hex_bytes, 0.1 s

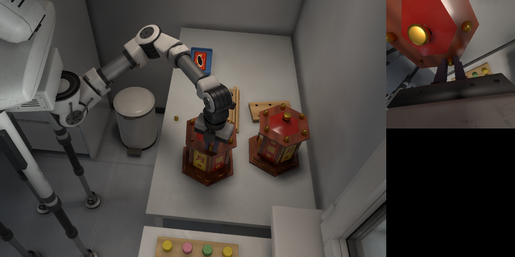R 91 896 647, 0 100 0, 90 0 -43, 17. Base. Camera 1102, 3 78 63, 100 -3 0

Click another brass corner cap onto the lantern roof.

8017FF809800800800FFF800800800
